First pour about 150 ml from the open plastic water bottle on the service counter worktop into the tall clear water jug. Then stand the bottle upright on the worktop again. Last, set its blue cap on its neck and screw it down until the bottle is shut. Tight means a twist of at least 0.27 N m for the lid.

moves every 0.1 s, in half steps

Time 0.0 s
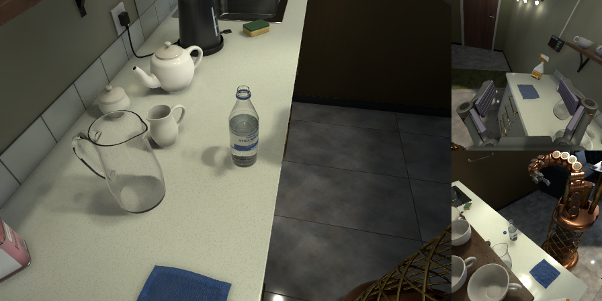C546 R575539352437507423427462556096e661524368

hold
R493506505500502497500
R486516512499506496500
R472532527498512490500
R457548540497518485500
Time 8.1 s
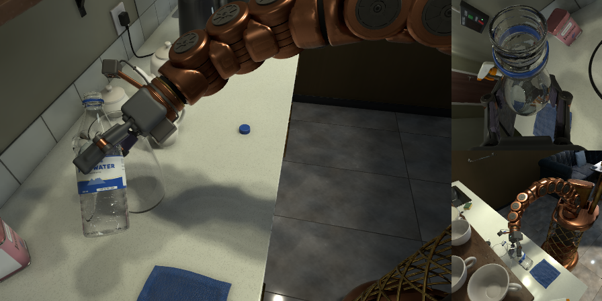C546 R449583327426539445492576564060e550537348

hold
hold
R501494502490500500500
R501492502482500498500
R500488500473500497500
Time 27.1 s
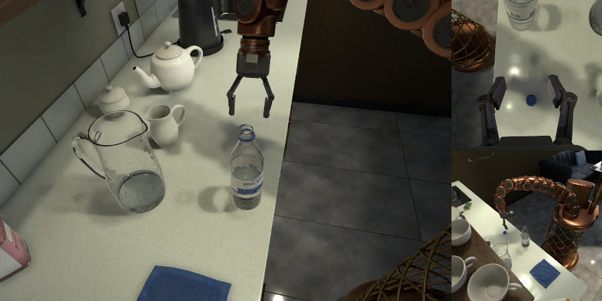C546 R512614391491591460400493507067e563542383

R496544539529446504500
R496540539531446505496
R497544541531448505500
R497542541531448505497e491520484
R497540538528448505500
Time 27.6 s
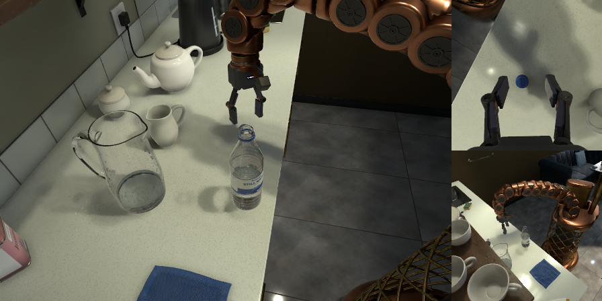C546 R511625402501599485410494457057e557549380

R497536534526452506500
R496526525521466505500
R499516516514480502500
R501508509506490501500
hold
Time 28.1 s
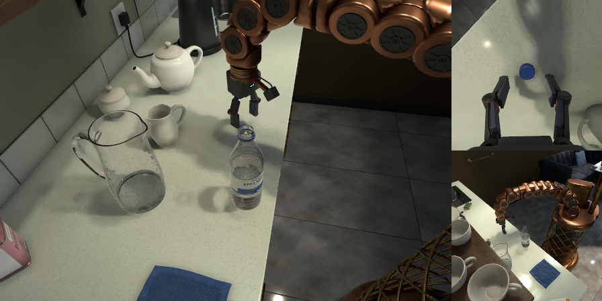C546 R510631408500600499426500433057e557551377

R500500500501500502500
hold
hold
hold
hold
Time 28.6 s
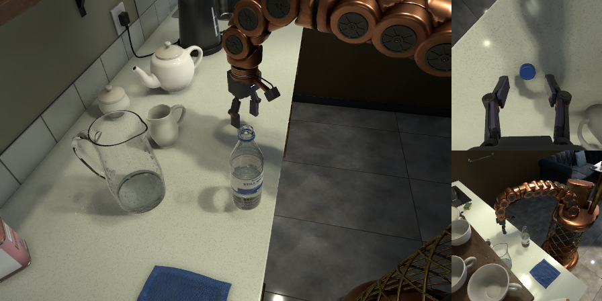C546 R510631408500600500426500433057e557551377

R497498500
hold
hold
hold
hold
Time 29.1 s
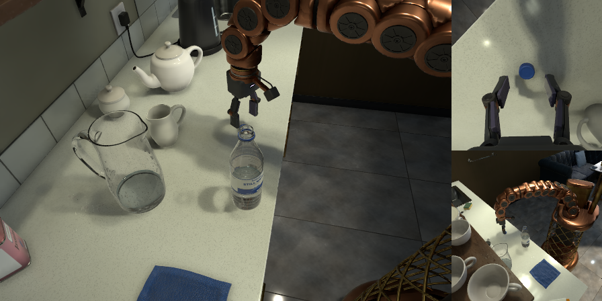C546 R510631408500600500426500433057e557551377

hold
R500504500
R500508500
R499516498
R499524498
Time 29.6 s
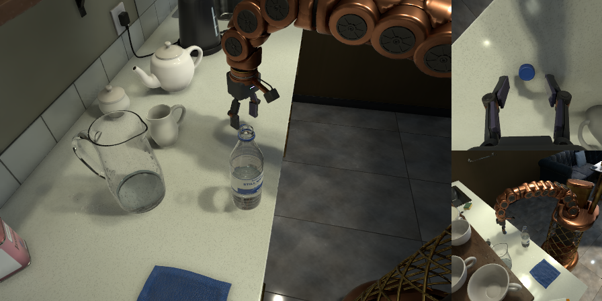C546 R510633408500600500426500433057e557552377

R500530500
R500528500
R502522499
R502514499
hold
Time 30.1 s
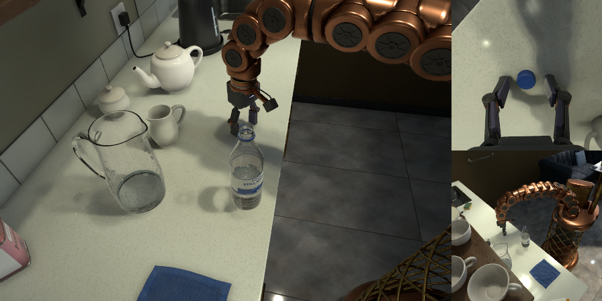C546 R510639408500600500426500433057e556555377

hold
R500500500500500500460
R500500500500500500460
R500500500500500500460
R500500500500500500460
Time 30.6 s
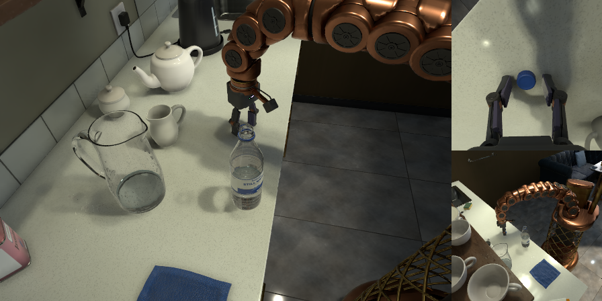C546 R510639408500600500426500433046e556555377

R500500500500500500460
R502500499500500500463
hold
hold
hold
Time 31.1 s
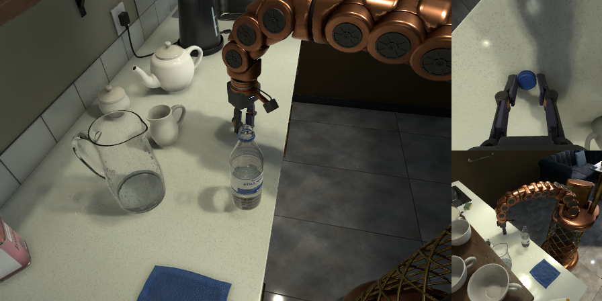C546 R510639408500600500426500433030e556555377

hold
hold
hold
hold
hold
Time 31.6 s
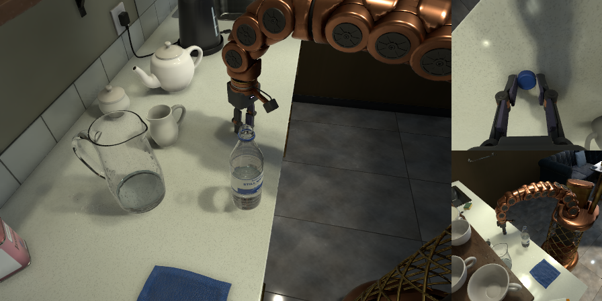C546 R510639408500600500426500433030e556555377

hold
hold
hold
hold
hold
